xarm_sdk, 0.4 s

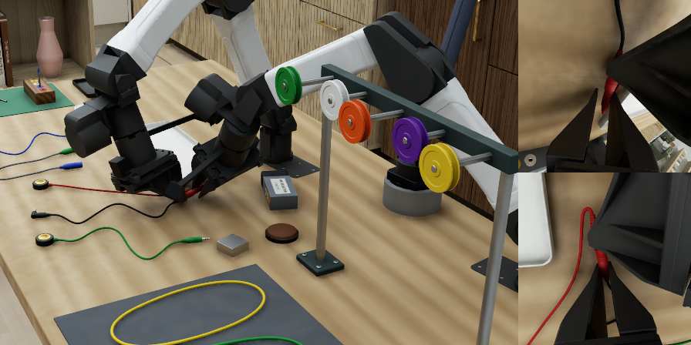R 318 -244 15, -24 22 -95, -1 97 23, 10. L 282 -238 18, -19 -60 -78, 14 -80 58, 17. Camera 1036 866 645, -57 -71 -41, -78 62 1
right.set_servo_cartesian([317.9, -244.0, 14.6, 166.2, -13.1, -176.1])
right.set_gripper_position(108)
left.set_servo_cartesian([282.4, -237.8, 17.7, 143.2, 13.4, -0.1])
left.set_gripper_position(187)

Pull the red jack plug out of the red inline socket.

right.set_gripper_position(0)
left.set_servo_cartesian([282.9, -239.6, 18.1, 142.9, 13.4, -0.1])
left.set_gripper_position(138)
